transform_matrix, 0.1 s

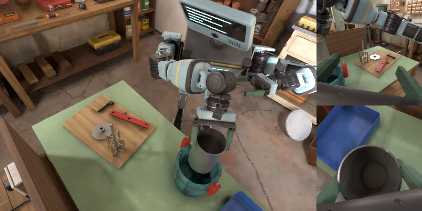R 690 -30 1171, 56 5 -83, 10 -100 0, 100. L 396 92 1192, 29 -95 -9, -93 -26 -27, 110. Base. Camera 1028 -171 1714, -65 -8 -75, -18 98 5
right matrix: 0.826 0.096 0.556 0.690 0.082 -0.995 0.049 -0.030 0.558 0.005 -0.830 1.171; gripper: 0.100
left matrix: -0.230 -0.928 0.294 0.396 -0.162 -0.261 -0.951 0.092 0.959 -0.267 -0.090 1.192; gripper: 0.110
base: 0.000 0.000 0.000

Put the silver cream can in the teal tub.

right matrix: 0.824 0.099 0.557 0.689 0.086 -0.995 0.050 -0.031 0.560 0.007 -0.829 1.158; gripper: 0.090
left matrix: -0.231 -0.927 0.294 0.396 -0.162 -0.261 -0.952 0.092 0.959 -0.267 -0.090 1.193
